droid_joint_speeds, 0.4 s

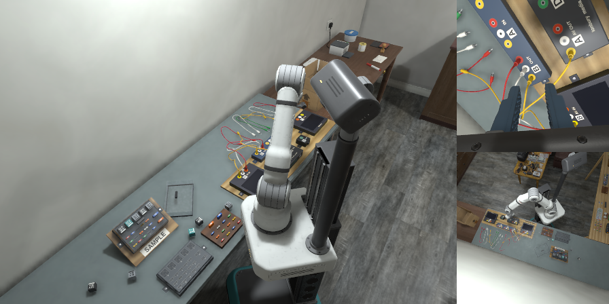R joints 115 29 107 23 39 -146, -115 -510 244, 18 -21 -96, -22 95 -24, 27. Torso joints 599. Base. Camera 314 731 1279, -9 -73 -68, -99 16 -4

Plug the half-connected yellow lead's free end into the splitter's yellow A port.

[-0.31, 0.01, -0.09, -0.41, -0.31, 0.03, 0.75, 0.000, 0.000, 0.000, 0.000]
